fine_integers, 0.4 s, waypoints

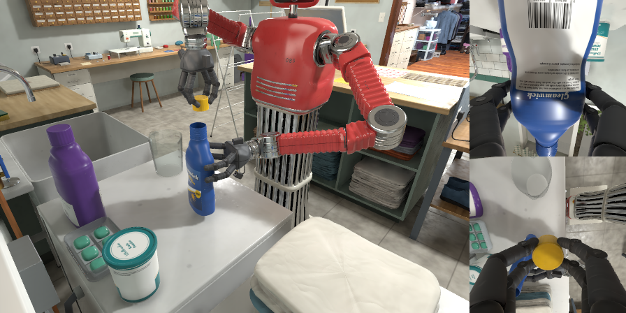R 547 56 308, -1 0 -100, -100 5 1, 27, tips 19 -21 146, 18 22 146, -18 23 146, -18 -22 146. L 641 161 171, 96 -29 0, 29 96 0, 102, tips 19 59 147, 18 -59 147, -18 -59 147, -18 59 147. Camera 1073 732 582, -62 -62 -48, -71 71 0
54713,5564,30764,21591,-22775,-112,2703,1938,-2068,14554,1842,2235,14604,-1842,2301,14569,-1842,-2232,14599,64120,16056,17061,2273,15620,-2314,10207,1947,5944,14720,1842,-5863,14696,-1842,-5888,14700,-1842,5926,14700

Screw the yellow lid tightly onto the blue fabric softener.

53825,10481,33544,24132,-20123,-51,1205,1816,891,13083,1942,-2065,12103,-1742,-1999,12169,-1742,2067,12099,58378,10862,17270,2848,15549,-2881,8704,1845,2348,14508,1942,-365,13896,-1742,-489,14000,-1742,425,14000
